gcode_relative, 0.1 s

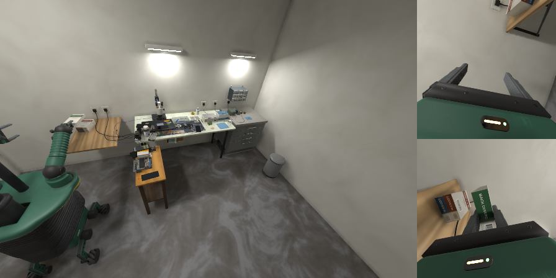R 766 -54 178, 100 -9 0, 0 0 100, 33. L 655 328 198, 98 -14 -14, -13 2 -99, 100. Base. Camera -841 -940 1105, 73 -31 -61, -30 -95 12

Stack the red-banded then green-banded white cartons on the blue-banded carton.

T1 G91 G1 X15.7 Y-0.5 Z-10.5 A-0.2 B0.6 C-0.5 S0.0
T2 G91 G1 X-0.1 Y-0.4 Z-0.5
